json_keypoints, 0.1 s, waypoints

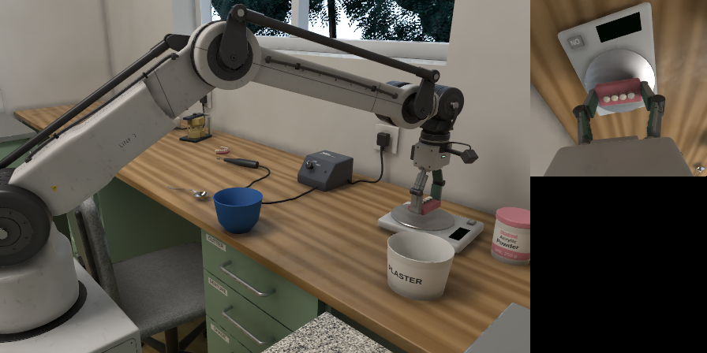R 845 -303 64, 0 0 -100, -100 1 0, 77. Base. Camera -86 -771 485, 62 71 -34, 75 -66 0
{"arm": {"points": [845.5, -302.7, 184.0, 893.5, -303.1, 63.9, 796.7, -302.0, 64.2]}, "base": [0.0, 0.0, 0.000]}

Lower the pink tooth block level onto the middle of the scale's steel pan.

{"arm": {"points": [846.7, -302.8, 180.4, 891.0, -304.3, 60.6, 803.4, -302.9, 60.3]}, "base": [-0.6, 0.0, 0.000]}
